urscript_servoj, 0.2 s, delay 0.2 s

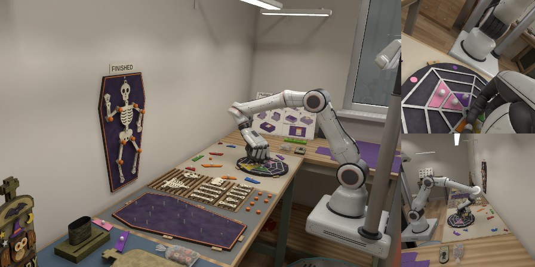R joints 1 28 84 -44 132 139, 523 -16 10, 0 -1 -100, -99 16 0, 2, tips 25 50 154, 26 82 156, 9 64 89, -14 60 80, -31 59 72. Torso joints 306. Base. Camera -127 1537 641, 52 -81 -28, -83 -56 5
servoj([0.0247, 0.4894, 1.4660, -0.7614, 2.2987, 2.4340])
rq_move(252)
set_thumb([0.025, 0.050, 0.154])
set_index([0.026, 0.082, 0.156])
set_middle([0.009, 0.064, 0.089])
set_ring([-0.014, 0.060, 0.080])
set_little([-0.031, 0.059, 0.072])
set_torso([0.306])
set_base([0.000, 0.000, 0.0000])

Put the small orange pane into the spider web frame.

servoj([0.0251, 0.4891, 1.4653, -0.7624, 2.3001, 2.4326])
rq_move(243)
set_thumb([0.025, 0.046, 0.154])
set_index([0.025, 0.085, 0.156])
set_middle([0.009, 0.063, 0.091])
set_ring([-0.014, 0.059, 0.081])
set_little([-0.031, 0.058, 0.073])
